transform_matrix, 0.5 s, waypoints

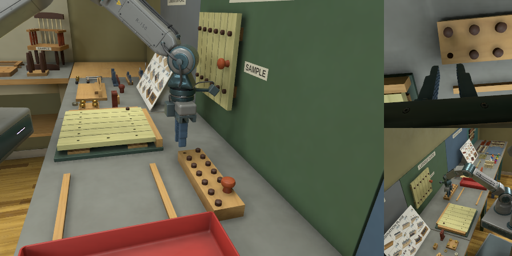R 638 43 882, 0 0 -100, 22 -98 0, 25. Base. Camera 581 -662 1212, 11 92 -38, 99 -10 5
matrix: 0.976 0.219 -0.002 0.638 0.219 -0.976 -0.001 0.043 -0.003 0.001 -1.000 0.882; gripper: 0.025
base: 0.000 0.000 0.000

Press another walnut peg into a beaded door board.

matrix: 0.976 0.217 0.001 0.660 0.217 -0.976 -0.002 0.002 0.000 0.002 -1.000 0.881
